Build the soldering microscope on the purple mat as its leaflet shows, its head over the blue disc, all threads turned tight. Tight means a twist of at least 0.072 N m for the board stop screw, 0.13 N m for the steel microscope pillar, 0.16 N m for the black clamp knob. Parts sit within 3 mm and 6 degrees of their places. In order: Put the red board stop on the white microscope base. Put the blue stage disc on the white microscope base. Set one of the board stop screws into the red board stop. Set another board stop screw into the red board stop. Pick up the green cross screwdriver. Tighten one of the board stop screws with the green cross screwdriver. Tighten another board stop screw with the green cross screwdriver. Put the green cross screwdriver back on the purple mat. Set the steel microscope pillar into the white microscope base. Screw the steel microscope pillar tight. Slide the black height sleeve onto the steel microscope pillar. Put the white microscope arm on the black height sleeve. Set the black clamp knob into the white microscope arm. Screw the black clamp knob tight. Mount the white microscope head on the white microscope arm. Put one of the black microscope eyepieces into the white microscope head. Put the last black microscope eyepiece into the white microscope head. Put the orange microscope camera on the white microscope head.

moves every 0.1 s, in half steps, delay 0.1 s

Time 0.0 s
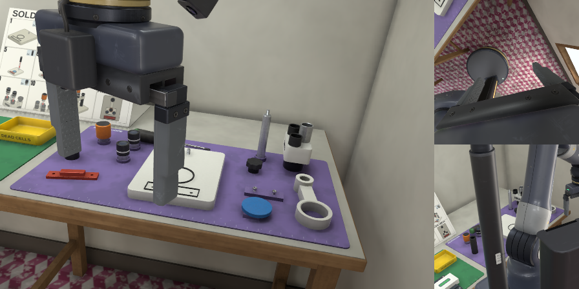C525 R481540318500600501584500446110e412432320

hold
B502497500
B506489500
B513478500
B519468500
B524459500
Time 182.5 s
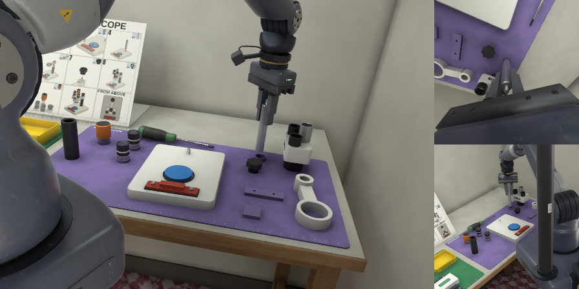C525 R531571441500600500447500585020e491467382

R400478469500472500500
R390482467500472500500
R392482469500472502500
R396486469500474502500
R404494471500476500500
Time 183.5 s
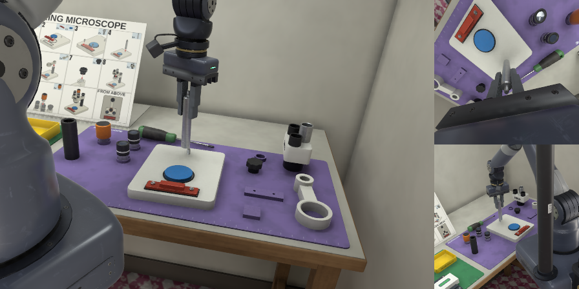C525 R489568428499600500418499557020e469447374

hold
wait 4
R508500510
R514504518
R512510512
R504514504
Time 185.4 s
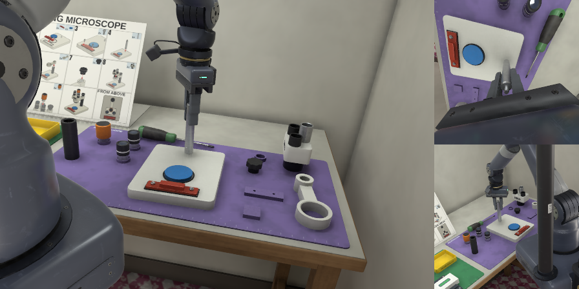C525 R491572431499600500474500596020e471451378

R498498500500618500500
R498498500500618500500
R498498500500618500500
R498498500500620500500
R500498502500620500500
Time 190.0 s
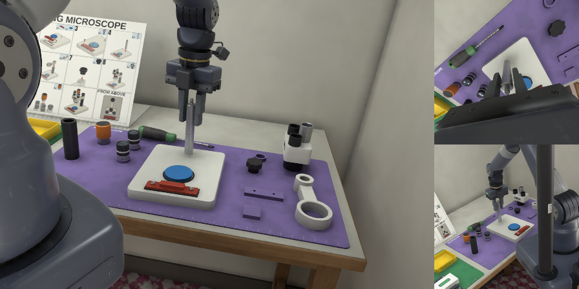C525 R490573431499600500594501466028e471451378

R502500498500380500500
R500500498500380500500
R500498498502380500500
R500498498502382500500
R500498498500380500500
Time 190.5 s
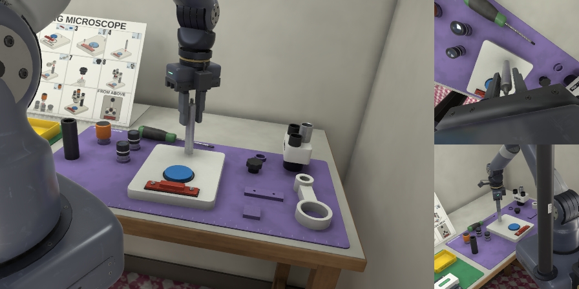C525 R491573431499600500572500570028e471451378

R500498498500380500500
R500498498500382500500
R500498498502380500500
R500500498502380500500
R500500498500380498500
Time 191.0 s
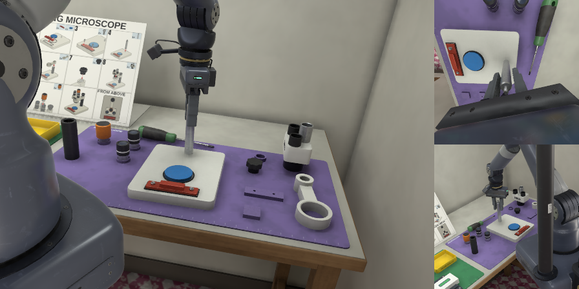C525 R491573431499600500469499595028e471451378

R500498498500388498482
R500498498500430500500
hold
hold
R500500498500508500500
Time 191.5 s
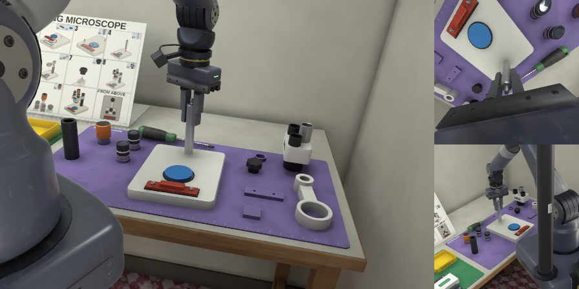C525 R491573431500600500418500557020e471451378

R500500498500550500500
R500500498500596500500
R500500498500616500500
R500500498500618500500
R500500500500620500500
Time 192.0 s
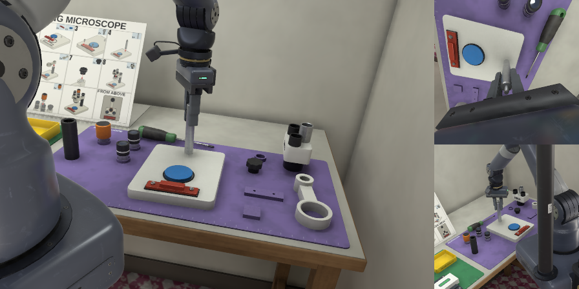C525 R491573431500600500473500596020e471451378

R500500500500620500500
R500500500500620500500
R500500500500620500500
R500500500500618500500
R500500500500620500500
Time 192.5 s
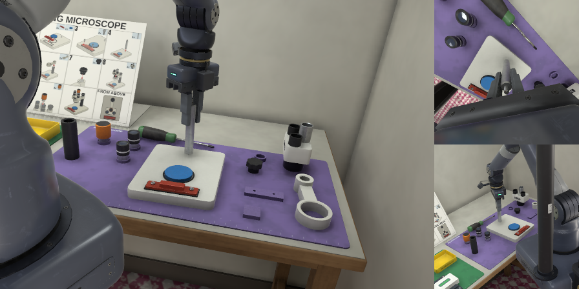C525 R491573431499600500575501567020e471451378

R500500500500622500500
R500500500500618500500
R500500500500618500500
R500500500500620500500
R500500500500620500500
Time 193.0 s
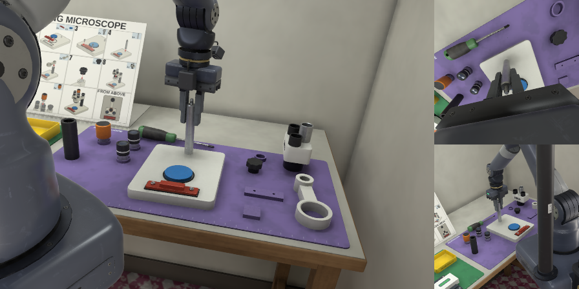C525 R491573431499600500592501462020e471451378

R500500500500620500500
R502500500500620500500
R502500500500620500500
R502500500500620500500
R502500500500618500500
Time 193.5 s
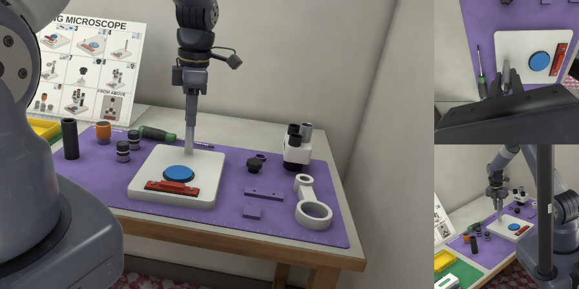C525 R490573431499600500504500400020e471451378

R502500500500618500500
R502500500500618500500
R502500498500620500500
R502500498500618500500
R500500498500622500500
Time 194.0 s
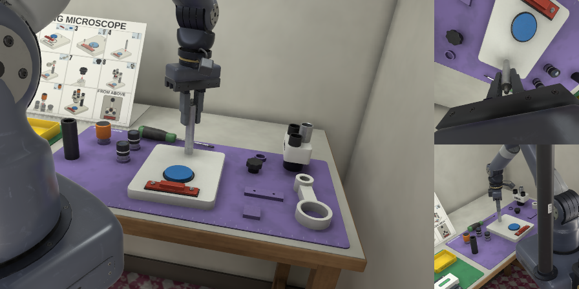C525 R491573431499600500413500451020e471451378

R500500498500614500500
R500500498500570500500
hold
hold
hold
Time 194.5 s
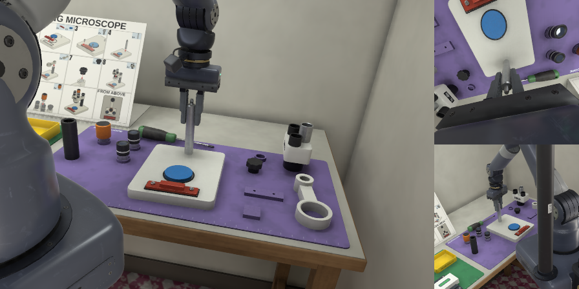C525 R491573431500600500401500515020e471451378

R500500498500500500510
R500500498500500500508
hold
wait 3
R500498498500474500500
R500498498500426500500
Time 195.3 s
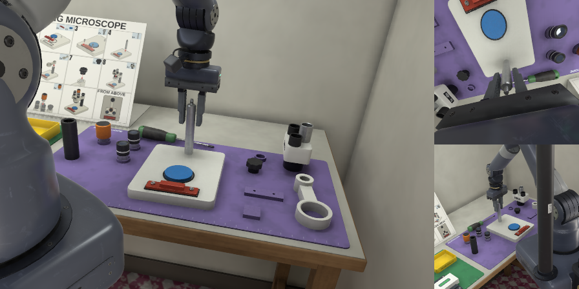C525 R491573431500600500401500515028e471451378

R500498498500392500500
R500498498500382500500
R500498498500382500500
R500498498500380500500
R500498498500382502500
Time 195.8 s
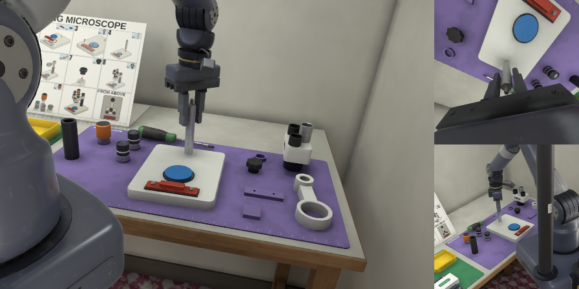C525 R491573431500600500429500430028e471451378

R500498498500382502500
R502500498502382500500
R502500498502378500500
R500498498500382500500
R500498498500380500500
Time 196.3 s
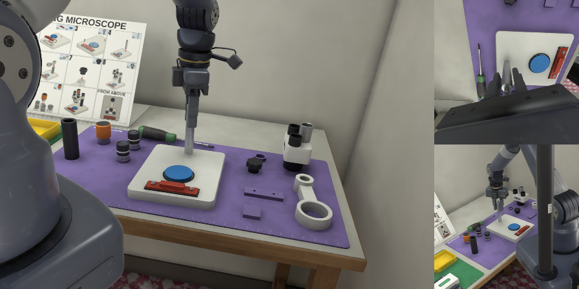C525 R491573431499600501532501405028e471451378

R500498498500380500500
R500498498500380500500
R500498498500380500500
R500500498500380500500
R500500498500382500500
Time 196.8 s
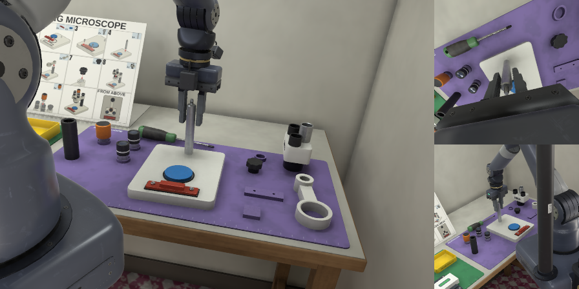C525 R491573431499600500599501488028e471451378

R500498498502382500500
R500498498502380500500
R500498498500380500500
R500500498500382498500
R500498498500380500500
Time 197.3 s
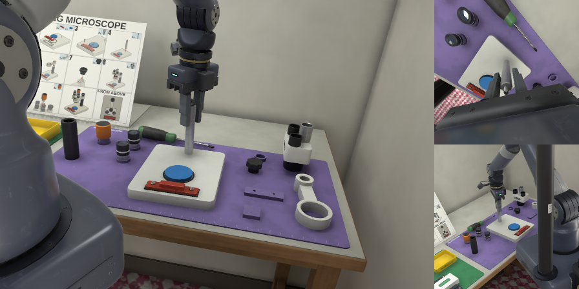C525 R491573431499600500555501584028e471451378

R500498498500380500500
R500498498502380500500
R500500498502380500500
R500498498500382500500
R500498498500406500482
